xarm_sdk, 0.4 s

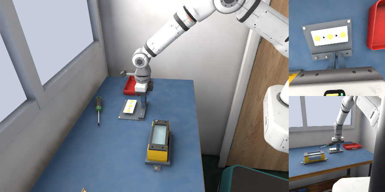R 671 148 830, -1 0 -100, 24 -97 0, 8. Camera 318 852 1371, 38 -76 -54, -90 -43 -3
arm.set_servo_cartesian([671.2, 147.8, 830.2, 179.9, 0.5, 13.6])
arm.set_gripper_position(61)

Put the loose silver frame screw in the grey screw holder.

arm.set_servo_cartesian([670.9, 148.3, 826.5, 179.9, 0.5, 13.6])
arm.set_gripper_position(0)
